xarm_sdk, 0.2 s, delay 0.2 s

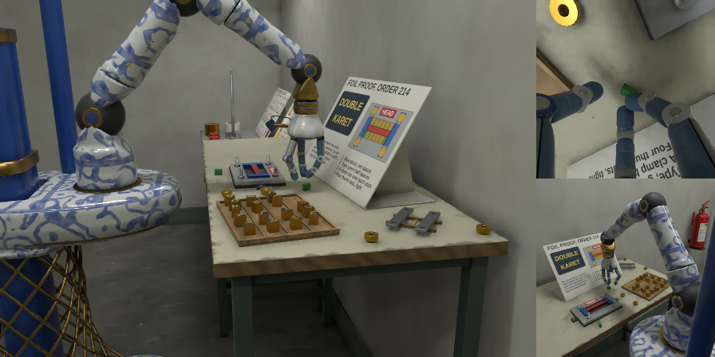R 544 -25 49, -1 0 -100, 84 54 -1, 18, tips 0 -34 147, 7 4 147, -7 4 146. Base. Camera 291 -1189 359, 13 96 -26, 99 -14 -2
arm.set_servo_cartesian([544.0, -24.7, 49.3, -179.6, -0.4, 122.7])
arm.set_gripper_position(106)
arm.move_thumb(0.0, -33.9, 146.8)
arm.move_index(7.4, 3.8, 146.7)
arm.move_middle(-7.4, 3.9, 146.5)
base.move(0.0, 0.0, 0.0)

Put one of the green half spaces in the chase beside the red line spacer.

arm.set_servo_cartesian([543.5, -24.0, 46.1, -179.7, -0.2, 122.6])
arm.set_gripper_position(115)
arm.move_thumb(0.0, -34.7, 146.6)
arm.move_index(10.6, 6.3, 146.5)
arm.move_middle(-11.3, 6.5, 146.4)
base.move(-0.1, 0.1, 0.0)
